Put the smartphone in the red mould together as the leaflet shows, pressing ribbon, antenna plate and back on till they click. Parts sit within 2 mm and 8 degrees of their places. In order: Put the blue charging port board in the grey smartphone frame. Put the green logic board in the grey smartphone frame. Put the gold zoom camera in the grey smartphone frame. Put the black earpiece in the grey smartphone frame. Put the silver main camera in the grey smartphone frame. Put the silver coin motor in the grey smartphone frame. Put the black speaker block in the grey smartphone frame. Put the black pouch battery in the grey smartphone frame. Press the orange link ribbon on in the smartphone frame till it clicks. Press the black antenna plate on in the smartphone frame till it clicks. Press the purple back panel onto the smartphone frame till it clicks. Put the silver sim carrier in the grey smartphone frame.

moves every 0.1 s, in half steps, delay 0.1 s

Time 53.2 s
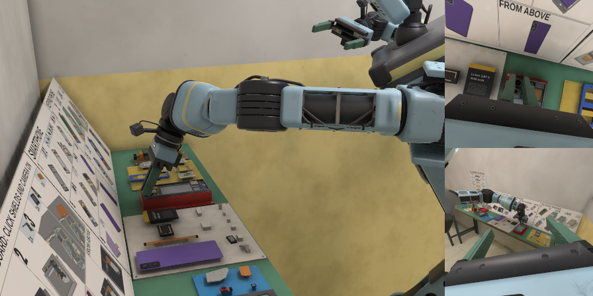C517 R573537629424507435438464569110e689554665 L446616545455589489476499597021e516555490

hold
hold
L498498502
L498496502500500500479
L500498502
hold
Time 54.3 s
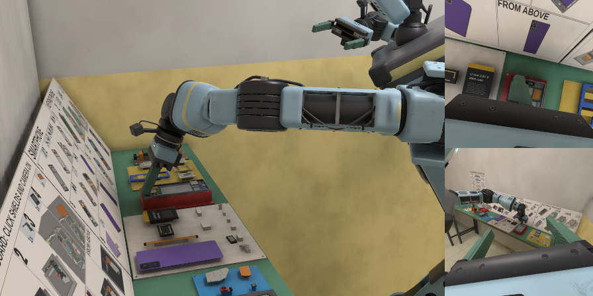C517 R573537629424507435438464569110e689554665 L446617546455589489476499597000e516555490

L498500498
L496500494
hold
hold
hold
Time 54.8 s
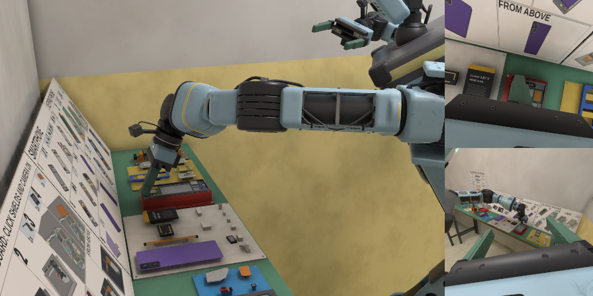C517 R573537629424507435438464569110e689554665 L446617545455589489476499597000e516555490

L502502504
L504502508
L506500508
L504500506
hold
hold
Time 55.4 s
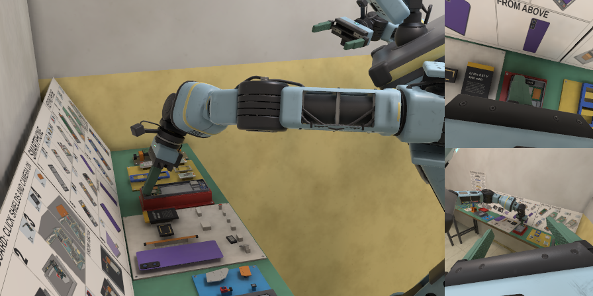C517 R573537629424507435438464569110e689554665 L447617546455589489476500597000e516555491

hold
L508486499
L522472497500500498540
L551472489500500498540
L581484481500500498540e500466444
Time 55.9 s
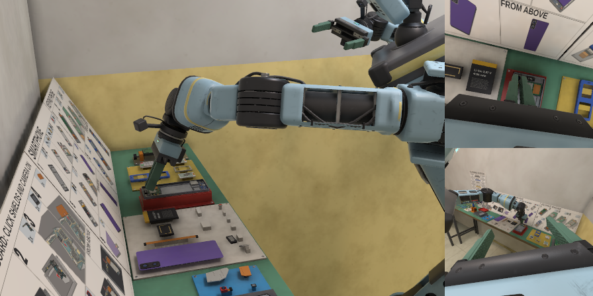C517 R573537629424507435438464569110e689554665 L453612546456589489476500597020e516551486

L597494478
L603498477
L605500477
L601502478
L585506481500498496500e504490476
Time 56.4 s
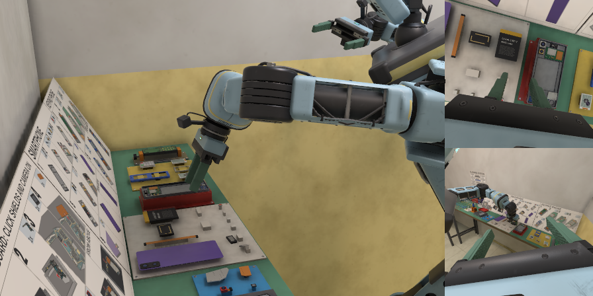C517 R573537629424507435438464569110e689554666 L480612540456589490476499597046e517546472

L565514486e503494484
L540522491500500498500
L520526495
L508516497
L502506500
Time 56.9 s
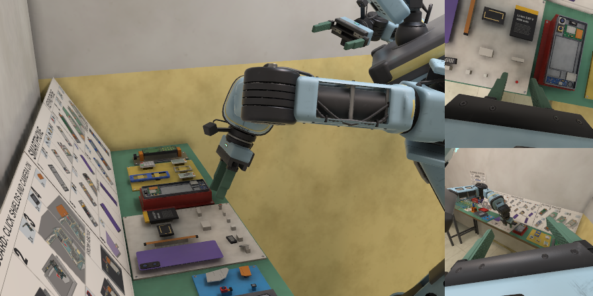C517 R573537629424507435438464569110e689554665 L490617538458590490476500597046e517546470

hold
hold
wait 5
L500512500500500500471
L500522500
L500522500
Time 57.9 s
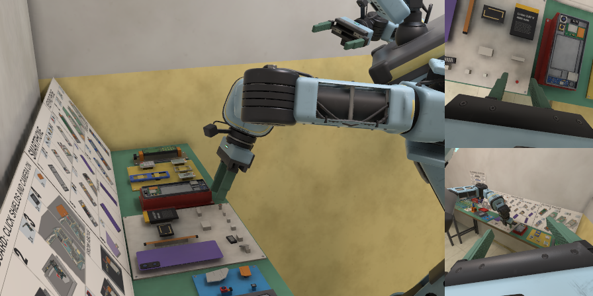C517 R573537629424507435438464569110e689554665 L490618538458590489476500597031e517548470

L500516500
L500512500
L500508500
L500504500
L500504500
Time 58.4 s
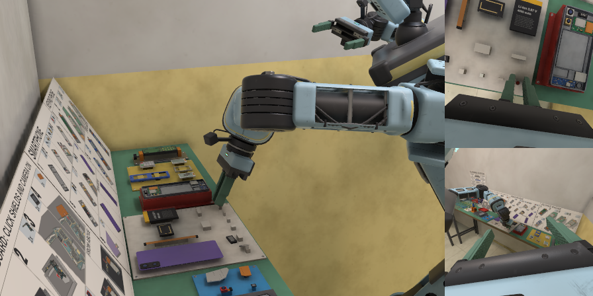C517 R573537629424507435438464569110e689554665 L490622538458590490476500597017e517549470

hold
hold
hold
L500500500500500500492
hold
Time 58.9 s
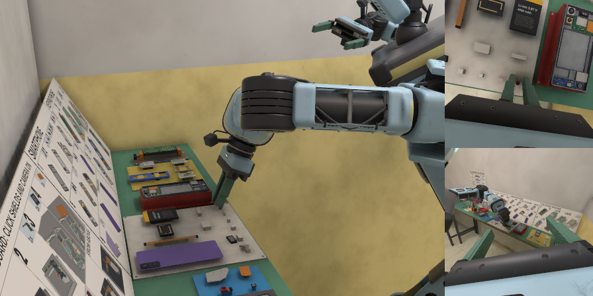C517 R573537629424507435438464569110e689554665 L490622538458590490476500597009e517550470

hold
hold
hold
hold
L500484500
L498466504
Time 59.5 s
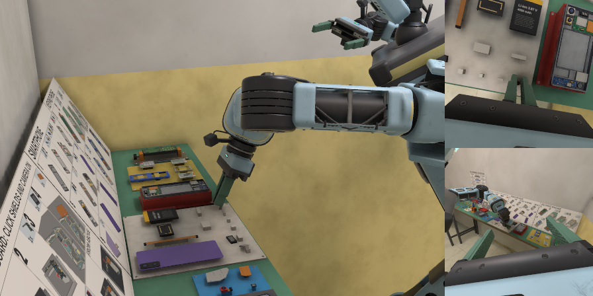C517 R573537629424507435438464569110e689554665 L490622538458590489476500597009e517550470

L493452518
L486448537e502472530
L474464560e500478556
L465482578
L463496582
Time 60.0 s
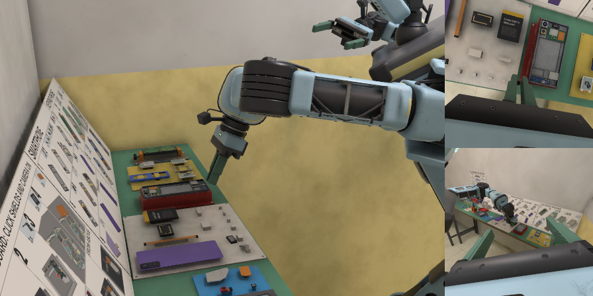C517 R573537629424507435438463569110e689554665 L486611548458590490476500597009e517544477

L467500578
L472504566
L479506551
L486514531
L493518516
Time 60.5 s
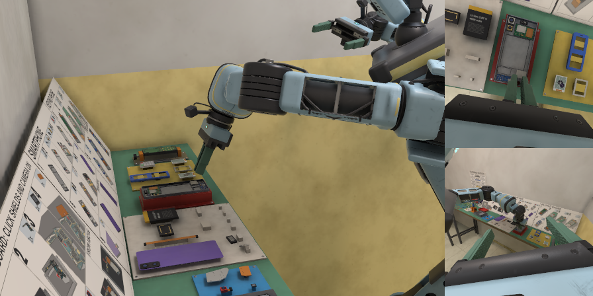C517 R573537629424507435438464569110e689554665 L478612565458590489475500597009e517548497

L496512506
L498504502
hold
hold
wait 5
L500506500500500498500
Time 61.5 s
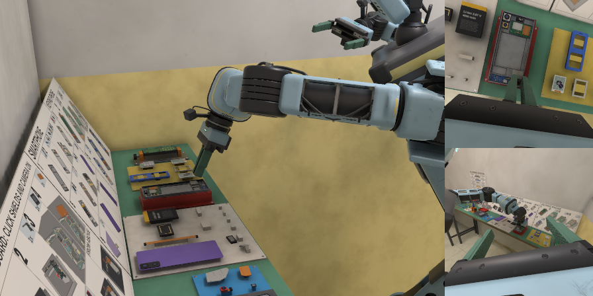C517 R573537629424507435438464569110e689554665 L477614567457590490476500597009e518549499

L500512500
L500514500
L500510500
L500506500
L500504500
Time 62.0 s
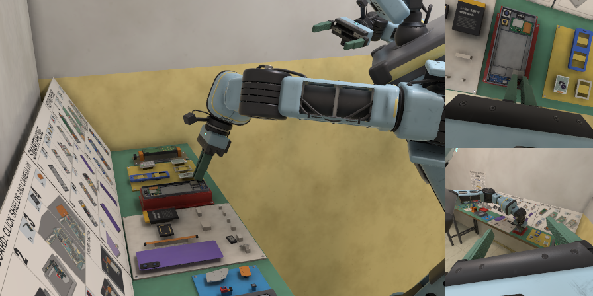C517 R573537629424507435438464569110e689554665 L477616567458590489476500597009e518551499

hold
hold
hold
L500500500500500500507
hold
hold
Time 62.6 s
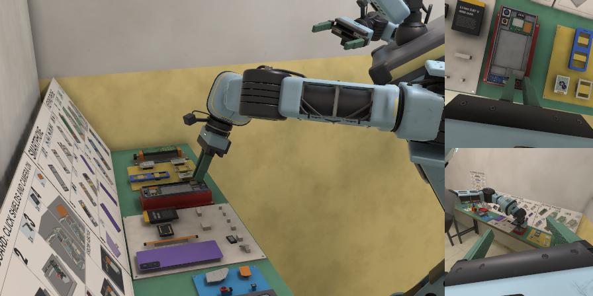C517 R573537629424507435438464569110e689554665 L477617567458590489476500597016e517551499

L502498498
L502496496500500500484
hold
hold
hold
hold
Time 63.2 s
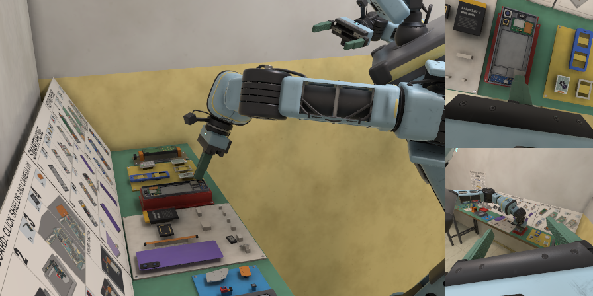C517 R573537629424507435438464569110e689554665 L477616566458590489476500597000e517551499

L500504498
L500508498
L500508500
hold
L502500504
L504500506
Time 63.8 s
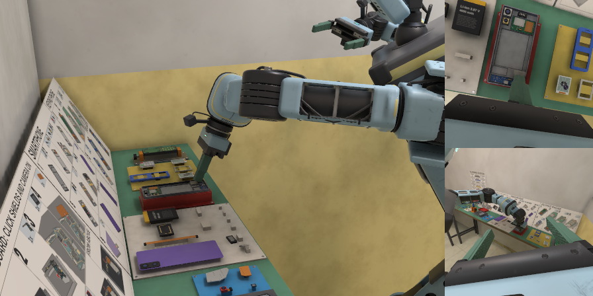C517 R573537629424507435438464569110e689554665 L477617566458590489476500597000e517551499

hold
hold
L498500498
L496500494
L496500492
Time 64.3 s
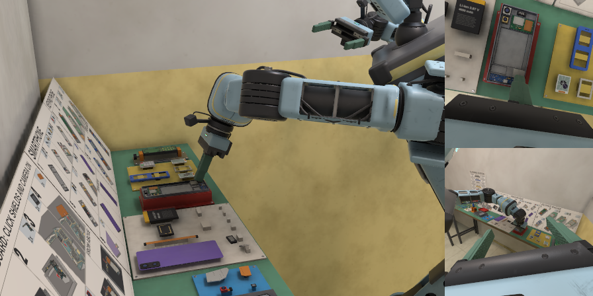C517 R573537629424507435438464569110e689554665 L477617566458590489476500597000e517551499

L496500492
hold
hold
hold
L501488492
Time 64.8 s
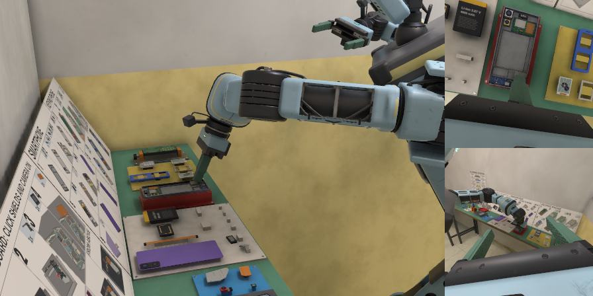C517 R573537629424507435438464569110e689554665 L477617565458590489476500597000e517551498

L505476480500498500500
L511476455500496500500
L518484431500494500540
L523492412500494498540e497476416
L524496406500494498540
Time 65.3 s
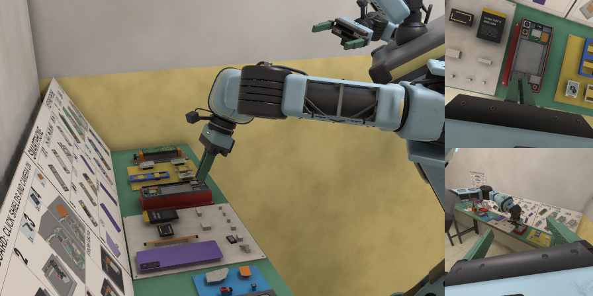C517 R573537629424507435438464569110e689554665 L480613554458590488473500596013e516548488

L526498404500494498540
L526500402500494500527
L524500402500494500500
L524500402498494498500
L524500404498494498500e527496414
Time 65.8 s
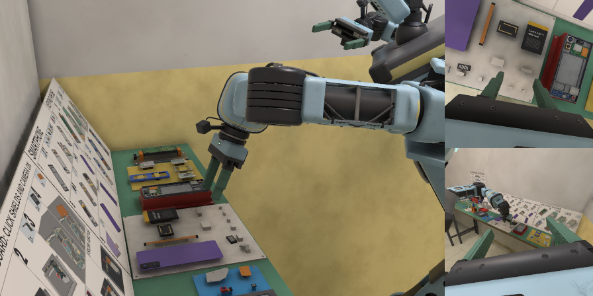C517 R573537629424507435438464569110e689554665 L487613527460591487467499595062e519545463

L526502404e534494410
L526502408500496498500
L523504412500494498500
L518510429500494500500
L515516447498494500500
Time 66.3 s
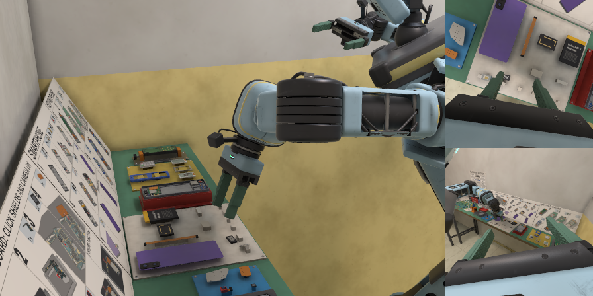C517 R573536629424507435438463569110e689554665 L495614501461591485463499593062e531547436

L508520469
L503522484500498498500
L502516494
hold
hold
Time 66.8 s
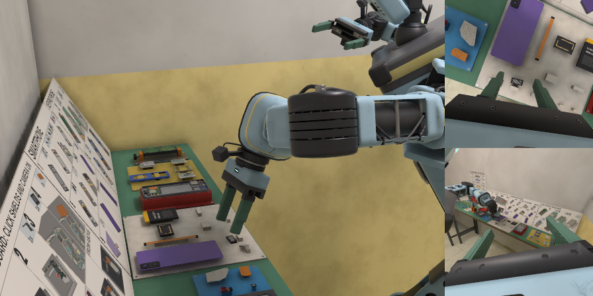C517 R573537629424507435438464569110e689554665 L496618496462591484461500592062e533549432

hold
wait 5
L500512500500506500475
L500524502500512502500
L502526500500510502500
L500518500500506500500e498502502
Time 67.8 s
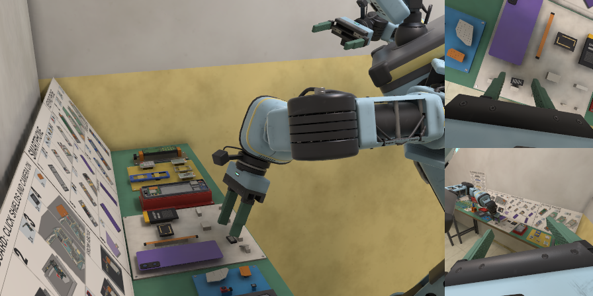C517 R573537629424507435438464569110e689554665 L496621497461591486466500594041e533551432

L500512500
L500508500
L500508500
hold
L500502500
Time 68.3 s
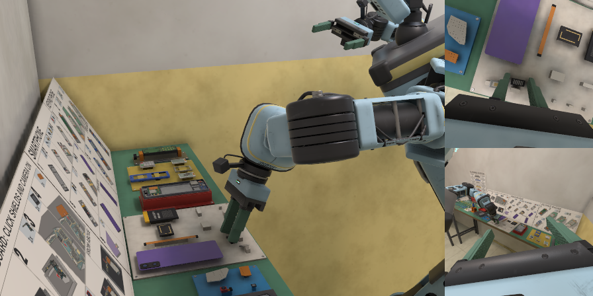C517 R573537629424507435438464569110e689553665 L496624496461591487468500595037e533551432

hold
hold
hold
L500500500500500500491
hold
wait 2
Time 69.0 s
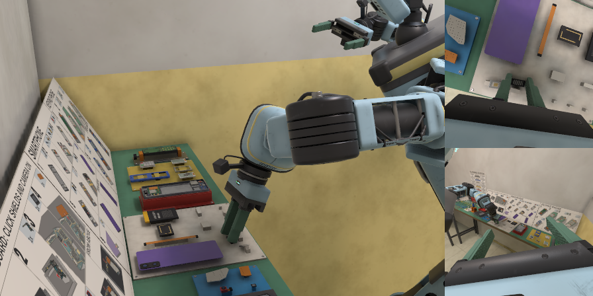C517 R573537629424507435438464569110e689553665 L496624496461591487468500595030e533551432

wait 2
L500480502
L498460506
L492448525
L483444549500502500500
L475458574500504500500e464468568
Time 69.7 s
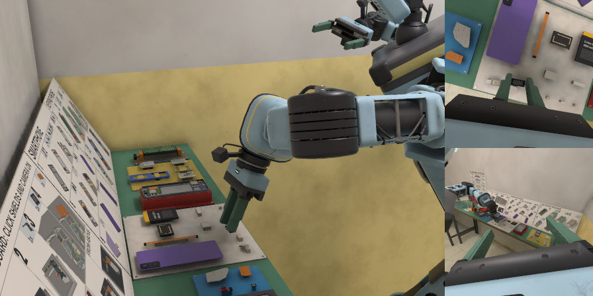C517 R573536629424507435438463569110e689553665 L496617499460591487468500595030e532549433

L468480592500504500500e457472585
L466492600500504500500
L466498600500504500500
L466500598500504500500
L468500600500504500500
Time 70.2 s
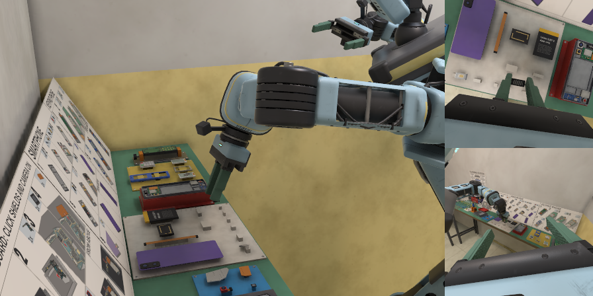C517 R573537629424507435438463569110e689554665 L486611526460591488471500596030e520544461

L468502600500504500500e482504599
L468504596502504500500e490502593
L471504580e495506576
L480506559500504502500e498510558
L486510539e499516542
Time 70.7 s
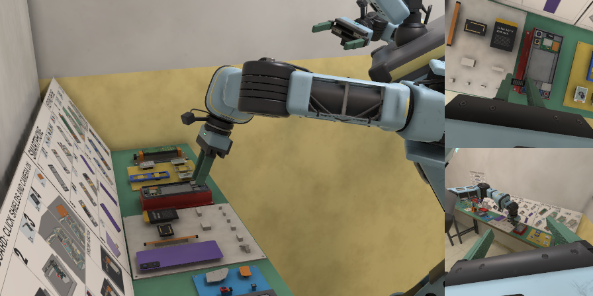C517 R573537629424507435438464569110e689554665 L478611549460591489474500597030e517545481

L491516523e499514522
L495510510
hold
hold
hold
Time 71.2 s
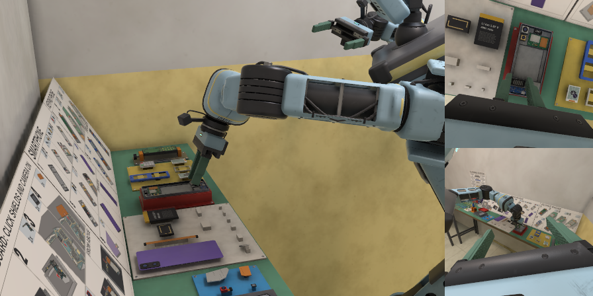C517 R573537629424507435438464569110e689554665 L476614555459591489475500597030e516548488

L500500500
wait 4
L500506500502502500500
L502512500
L500512500
L500508500
L500506500
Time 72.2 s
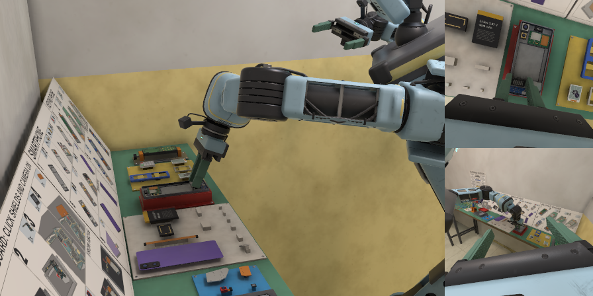C517 R573537629424507435438463569110e689554665 L476616555459591491476499597030e516549487

hold
L500502500
hold
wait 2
L500500500500500498506
hold
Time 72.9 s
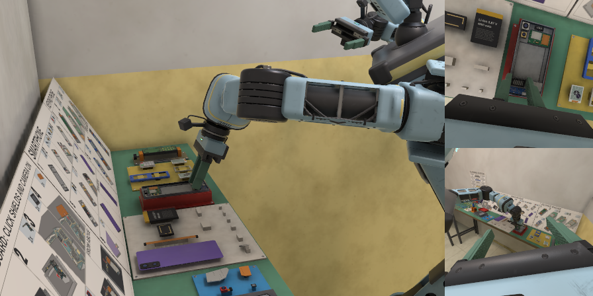C517 R573537629424507435438464569110e689554665 L476617555460591491476500597033e516549487

hold
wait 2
L500498500
L500496500500500500465
hold
hold
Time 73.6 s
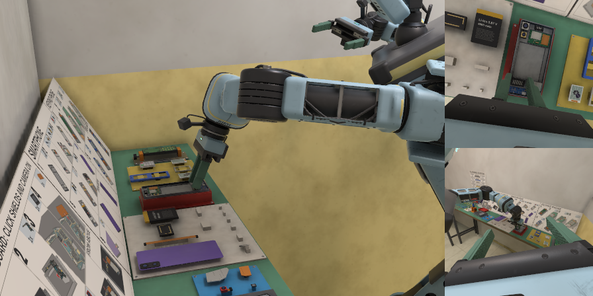C517 R573537629424507435438464569110e689554665 L476616555460591491476500597024e516549487

hold
hold
hold
L498502500
L498506500
L500508500
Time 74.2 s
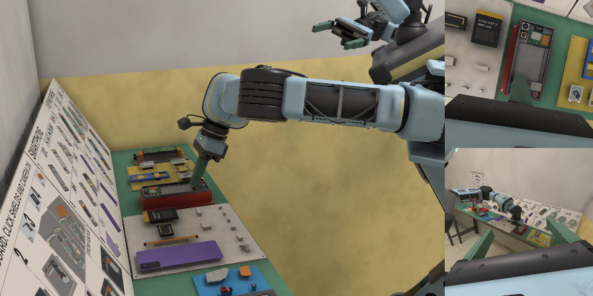C517 R573537629424507435438464569110e689554665 L475617555460591491476500597000e516549487

hold
L502502500
L506500498
L506500496
hold
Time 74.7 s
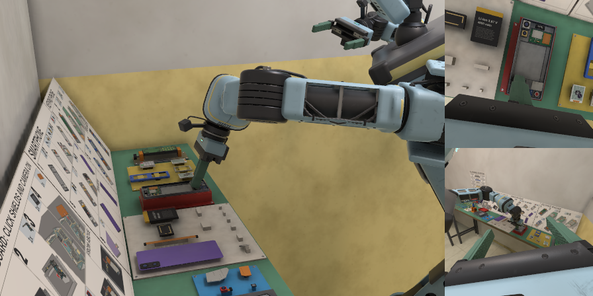C517 R573537629424507435438464569110e689554665 L476617554460591491476500597000e516549487

L498500500
L494500504
L494500506
L494500504
L496500502
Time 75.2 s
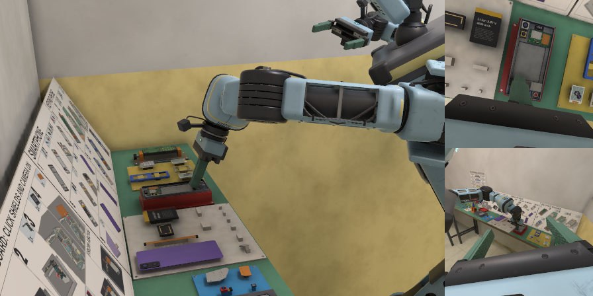C517 R573537629424507435438464569110e689554665 L475617555460591490476500597000e516550488

hold
hold
L496488498500510502500
L494478496500520502500
L491478491500528500500
L489486487500534500540
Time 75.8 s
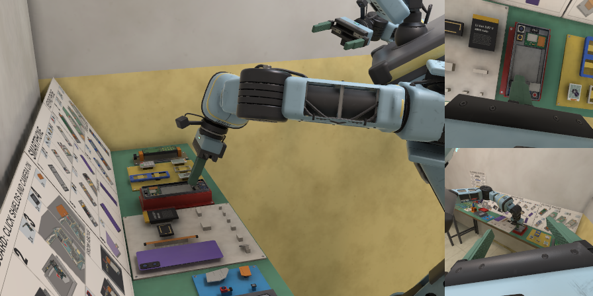C517 R573537629424507435438464569110e689554665 L474615555459591493483500599000e516548486

L485492481500536502540
L485494479500538502540
L483496479500538500540
L483498477502536500540e503498458
L482500475502536502540
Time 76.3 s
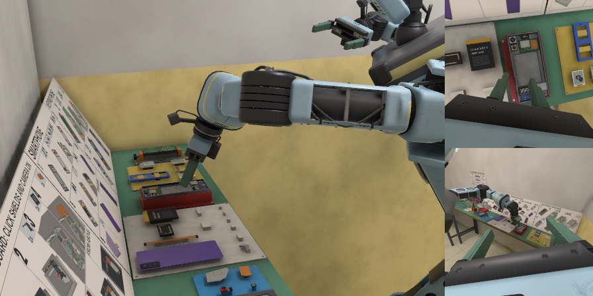C517 R573537629424507435438464569110e689554665 L470612549458591509521500598056e517548472

L482500473502536502540
L482502475500536500530
L480500475500536500500
L480500473502536500500
L482500471502536500500
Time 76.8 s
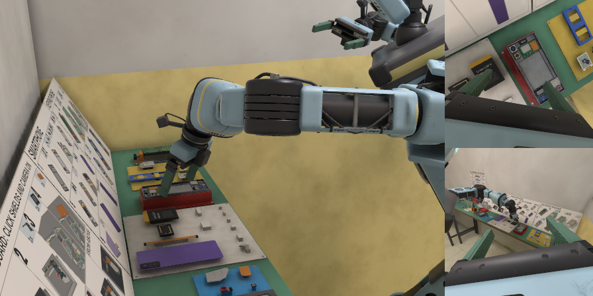C517 R573537629424507435438464569110e689554665 L465612542463590523553500585108e519550460

L482502473502536502500
L482500475502536502500
L482500475500538500500
L485502477500538500500
L487504477502536500500
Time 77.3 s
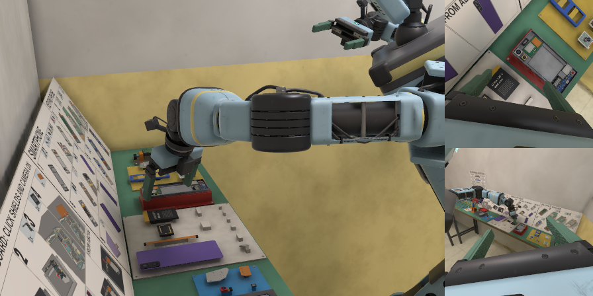C517 R573537629424507435438463569110e689554665 L460612535473589535579500562108e521555453

L487504479502536500500
L489506481502538500500
L491508483502536502500
L493516486500530502500
L496520492500524500500
